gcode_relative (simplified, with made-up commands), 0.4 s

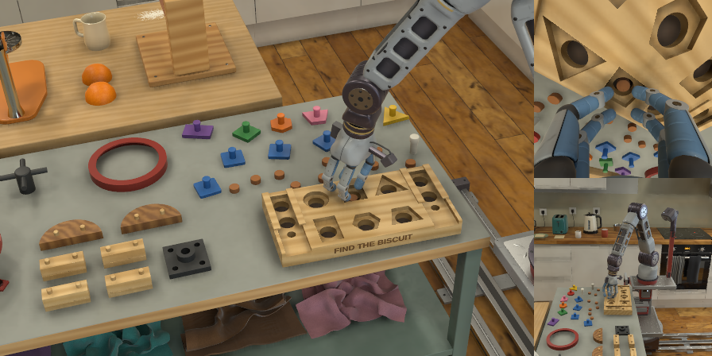R 626 -317 50, 11 -14 -98, 80 60 0, 25, tips 18 -20 146, 18 20 146, -18 19 146, -18 -19 146. Base. Camera 1068 931 1126, -17 -76 -62, -97 26 -5

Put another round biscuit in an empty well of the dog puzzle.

G91 G1 X1.0 Y-6.2 Z12.2 A0.0 B0.0 C0.0 S38.5
M100 (thumb) 0.0 -6.6 -0.1
M100 (index) 0.0 7.1 0.0
M100 (middle) 0.0 8.3 0.0
M100 (ring) 0.0 -8.3 0.0
